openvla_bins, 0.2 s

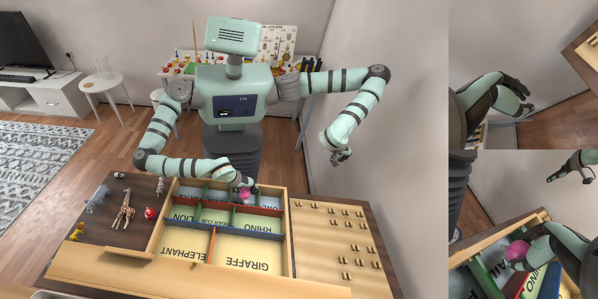R 85 172 853, 1 70 72, 99 -9 7, 38, tips 13 12 104, 20 62 105, 6 64 105. L 463 43 870, -4 50 87, -98 15 -12, 15, tips 13 -25 104, 20 -53 105, 5 -53 105. Base. Camera 818, -1 -70 -71

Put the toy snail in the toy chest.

128 141 141 128 128 128 73 128 128 128 128 128 128 128 128 128 128 128 128 128 128 128 48 128 128 128 128 128 128 128 128 128 128 128 128
